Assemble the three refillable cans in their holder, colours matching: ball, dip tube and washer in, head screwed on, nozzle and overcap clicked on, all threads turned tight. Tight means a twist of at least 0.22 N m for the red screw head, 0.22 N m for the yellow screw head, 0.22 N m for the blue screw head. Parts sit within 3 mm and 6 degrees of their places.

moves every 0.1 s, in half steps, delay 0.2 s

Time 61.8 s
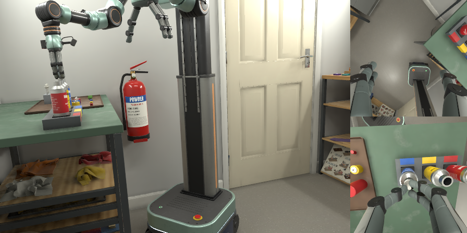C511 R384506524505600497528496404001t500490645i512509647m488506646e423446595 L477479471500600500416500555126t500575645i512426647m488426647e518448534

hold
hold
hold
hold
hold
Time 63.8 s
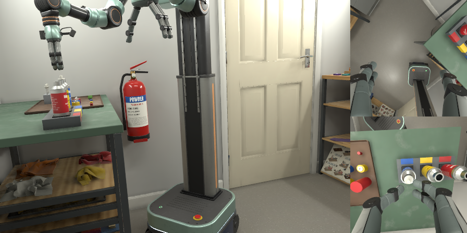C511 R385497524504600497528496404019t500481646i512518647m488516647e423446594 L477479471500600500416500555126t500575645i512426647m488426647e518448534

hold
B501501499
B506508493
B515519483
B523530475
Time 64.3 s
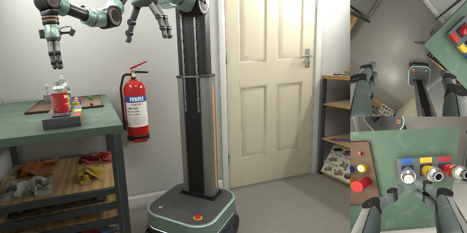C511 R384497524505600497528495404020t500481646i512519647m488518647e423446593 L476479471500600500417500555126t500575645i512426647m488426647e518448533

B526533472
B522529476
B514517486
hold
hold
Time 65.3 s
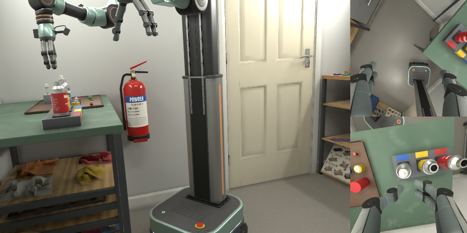C511 R381497518504600496519495402020t500481646i512519647m488518647e426446584 L468479457500600500422500562126t500575645i512426647m488426647e515447515

hold
hold
hold
R496500530500506500500t500492500i500507500m500508500
R490506555502512500500
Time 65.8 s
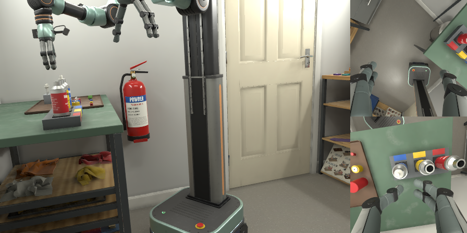C511 R381496518504600496519496402020t500481646i512519647m488518647e426446584 L468479457500600500422500562126t500575645i512426647m488426647e515448515

R487514583502516502500m500507500
R484516602502518502500
R485520614502520502500
R485522614502520502500
R485526614502520500500
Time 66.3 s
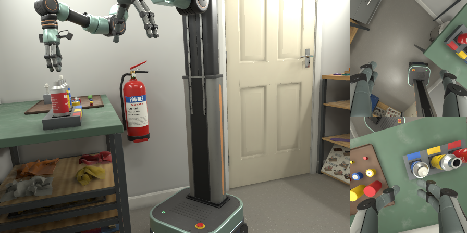C511 R378500539502600497505497400035t500473646i512525647m488526647e426457602 L468480456500600500422500562126t500575645i512426647m488426647e515448515

R487526609502520500500
R489526607502518500500
R489526609502518500500
R487526611502520500500 L502498500
R487524611500518502500
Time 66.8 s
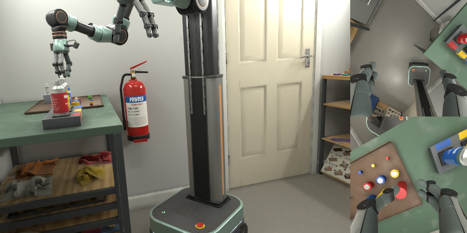C511 R374508569502600499487499401036t500473646i512525647m488526647e422462632 L468480456500600500422500562126t500575645i512426647m488426647e515447515

R489524611500518500500
R491524609502518500500
R489526609502518500500
R489526609502518500500
R489524609502520498500
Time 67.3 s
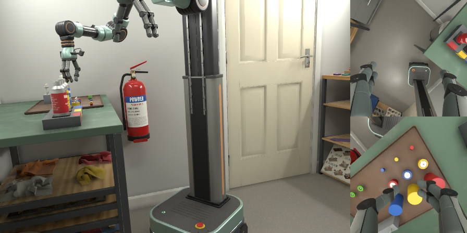C511 R370516602501600500468500405036t500473646i512525647m488526647e416451665 L468479456500600500422500562126t500575645i512426647m488426647e515447515

R489522611502520498500
R489522609502520498500
R491522609504520498500
R491522611504520498500
R493522611504520498500
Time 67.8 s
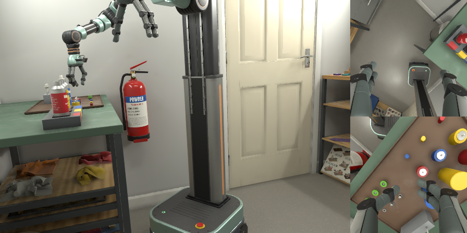C511 R368522629503600501453503412036t500473646i512525647m488526647e409427684 L468479456500600500422500562126t500575645i512426647m488426647e515447515

R493520611504520498500
R495518609504522498500
R497518609504524500500
R499520604502524502500
R503524586497522506500
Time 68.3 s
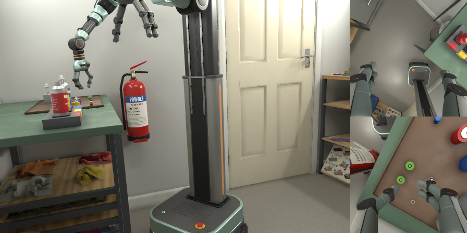C511 R365529659506600504435507424036t500473646i512525647m488526647e403410688 L468479456500600500422500562126t500575645i512426647m488426647e515447515

R507526564493518513500
R507526536495510510500
R507524511
R506514498
R504502498500500500500
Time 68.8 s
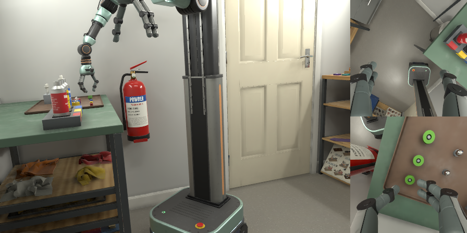C511 R366536674500600499426500433036t500473646i512525647m488526647e409413692 L468479456500600500422500562126t500575645i512426647m488426647e515447515

R502498500
hold
R504498500
R506504498
R505512494
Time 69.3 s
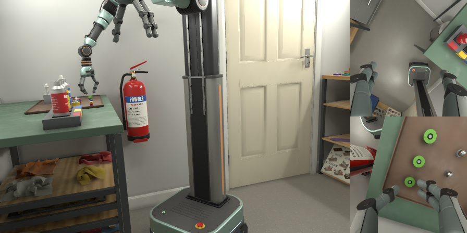C511 R366537673500600500426500433036t500473646i512525647m488526647e410415692 L468479456500600500422500562126t500575645i512426647m488426647e515447515

R503520494
R504526498
R504516500
R504504500
hold
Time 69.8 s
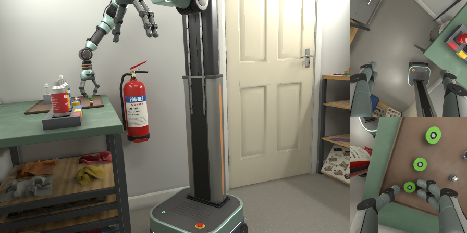C511 R366542672500600499426500433036t500473646i512525647m488526647e415424692 L468479456500600500422500562126t500575645i512426647m488426647e515447515

hold
hold
hold
R502496500
R504496498
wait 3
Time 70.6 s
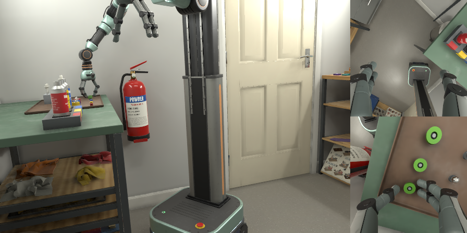C511 R366542672500600499426500433036t500473646i512525647m488526647e415424692 L468479456500600500422500562126t500575645i512426647m488426647e515447515

Rt500506500i500494500m500495500
hold
Rt500506500i500494500m500495500
Rt500506500i500494499m500495500
Rt500506500i500494500m500495500
Rt500506500i500494500m500495500
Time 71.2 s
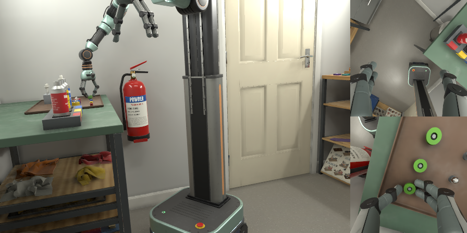C511 R366542672500600499426500433023t500480646i512519647m488520647e415424692 L468479456500600500422500562126t500575645i512426647m488426647e515447515

Rt500506500i500495500m500495500
Rt500502499i500498499m500499500
Rt500505498i500496498m500497499
Rt500506497i500495498m500496498
R502486500t500507497i500494498m500495498
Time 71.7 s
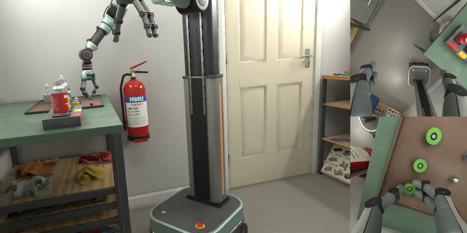C511 R366542672500600499426500433016t500483646i512516647m488518647e415423692 L468479456500600500422500562126t500575645i512426647m488426647e515447515

R500464502
R501450486502494498500
R503446460505484494500
R506452431505478494500
R509462409502474496500
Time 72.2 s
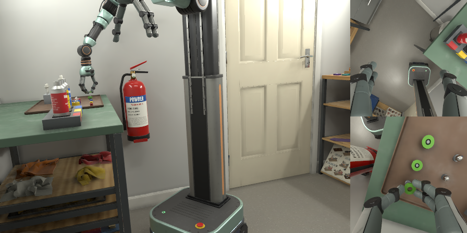C511 R366532666502600502431503427015t500484645i512515647m488517647e407411691 L468479456500600500422500562126t500575645i512426647m488426647e515447515

R512468401500474498500
R514470397498476500500
R516474398496478500500
R516474396496478500500
R516472396498478502500
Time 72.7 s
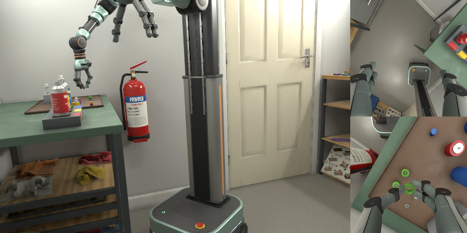C511 R369525639503600502449503414015t500484645i512515647m488517647e406416688 L468479456500600500422500562126t500575645i512426647m488426647e515447515

R517472394496478502500
R518472396496480502500
R518472396498480502500
R520472396498480502500
R520472396498480502500
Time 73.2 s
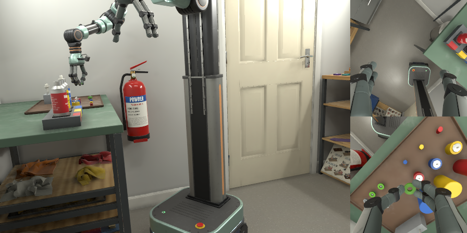C511 R373518610501600500468500405015t500484645i512515647m488517647e414440677 L468479456500600500422500562126t500575645i512426647m488426647e515447515

R518472398498480502500
R518470396498482500500
R520470396498482500500
R520472396500480502500
R520472396500480502500
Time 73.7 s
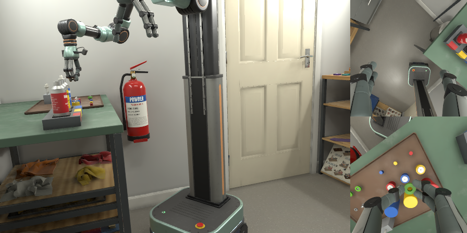C511 R376510582500600498485498401015t500484645i512515647m488517647e422460650 L468479456500600500422500562126t500575645i512426647m488426647e515447515

R520470398498480500500
R518468398498480500500
R518468398498480502500
R520470398498482502500
R520470398500480502500
